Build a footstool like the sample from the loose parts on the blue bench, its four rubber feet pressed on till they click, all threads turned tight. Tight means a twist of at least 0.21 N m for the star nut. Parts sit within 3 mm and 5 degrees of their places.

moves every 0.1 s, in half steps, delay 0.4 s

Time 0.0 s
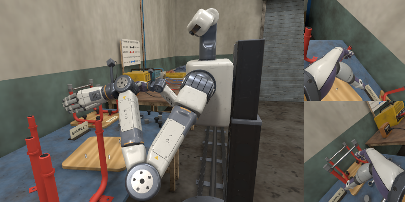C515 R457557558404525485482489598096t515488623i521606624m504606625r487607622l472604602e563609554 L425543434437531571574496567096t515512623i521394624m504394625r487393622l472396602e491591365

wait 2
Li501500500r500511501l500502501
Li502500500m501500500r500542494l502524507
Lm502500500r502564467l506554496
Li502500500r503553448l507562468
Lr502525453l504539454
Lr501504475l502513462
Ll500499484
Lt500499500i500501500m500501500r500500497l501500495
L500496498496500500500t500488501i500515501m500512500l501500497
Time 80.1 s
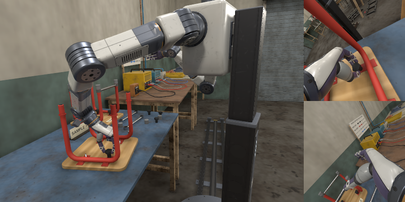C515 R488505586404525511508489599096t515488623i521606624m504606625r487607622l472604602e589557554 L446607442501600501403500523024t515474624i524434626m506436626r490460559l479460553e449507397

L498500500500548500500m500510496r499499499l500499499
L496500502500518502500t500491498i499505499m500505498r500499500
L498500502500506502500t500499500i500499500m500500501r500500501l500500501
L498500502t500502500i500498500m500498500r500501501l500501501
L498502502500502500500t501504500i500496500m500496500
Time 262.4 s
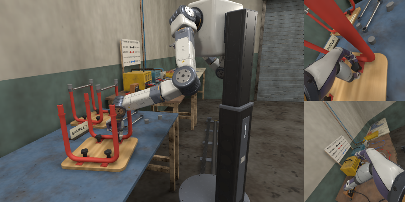C515 R543487659410525535533489594096t515488623i521606624m504606625r487607622l472604602e632540602 L451607480500600500555500416030t515477625i524432626m506431625r490460566l479461560e533531436

L500500500500588500500t501484495i499510498m500507497r500500497
L500500500500598500500t501484495m500509496l501500497
L500500500500600498500t501487496i499508498m500507497r500500497
L502500500500600498500t501490497i499507498m500505498r500500497l501499497
L502498498500600500500
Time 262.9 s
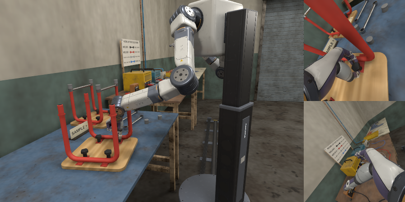C515 R543487659410525535533489594096t515488623i521606624m504606625r487607622l472604602e632540602 L450607480499600500537500407026t515473624i524432625m506433625r490460565l479461559e531530435

L500498498500598500500i499506499r500500497l500500498
L500498498500598500500r500500497l500500498
L500498498500598500500
L500498498498600500500r499499497l500499498
L500498498498598500500
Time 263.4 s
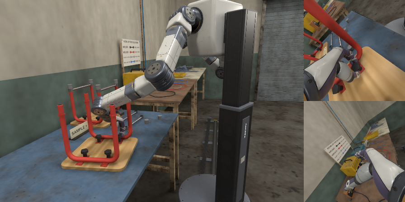C515 R542487659410525535533489594096t515488623i521606624m504606625r487607622l472604602e632540602 L450607480499600501453500412025t515474624i524433625m506434625r491460561l479460555e507524437

L500498498498578500500
L500498498500544498500t502487497i499507498m500506498r500499499l500499499
L500498498500516500500t501493499i499503499m500503499
L500498498500504500500t501500500i500499500m500499500r500500501l500500501
L500500498500502500500t500502500i500498500m500498500r500501501l500501501
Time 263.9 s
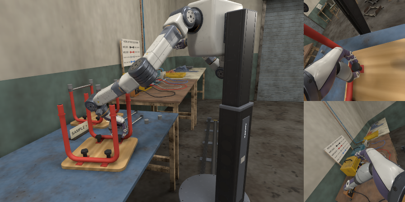C515 R542487659410525535533489594096t515488623i521606624m504606625r487607622l472604602e632540602 L450607480500600501403500478025t515474624i524433626m506434625r490459557l479459552e490521447

L500500498500502500500t500504500i500496500m500496500
L500500500500480502500t500506500i500493500m500494500r500500502l500500501
L500500500500442502500i500495500m500494500r500501503l501502503
L500502500500414500500t501502500m500496500r500500506
L502502502502402500500l501502503
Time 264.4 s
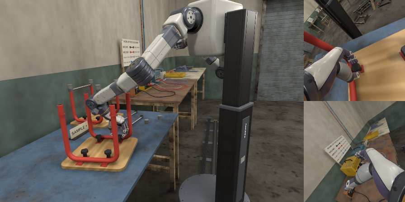C515 R543487659410525535533489594096t515488623i521606624m504606625r487607622l472604602e632540602 L450607480501600501400501492029t514476624i524432626m506432625r490459558l478459552e487520450

L504500504500400500500r500500502l500500502
L502498502500400500500r500500502l500500502
L500500500500400502500r500500502
L500500500500400502500l500500502
L500500500502400502500m500501500r500500502
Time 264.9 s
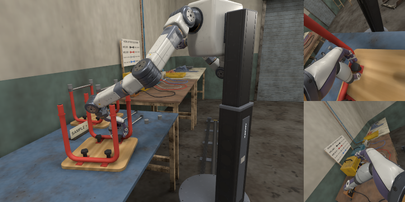C515 R542487659410525535533489594096t515488623i521606624m504606625r487607622l472604602e632540602 L450607480500600500422500438039t515480624i524426626m506426625r490460563l479461556e494522444

L500500500502402502500
L500500500500400502500t500496500i500506500m500505500l501500501e601522495
L500498502500400502500m500505500
L500498502502422502500t500496500i500506500m500505500
L500498502502458502500t500496500i500501500m500505500
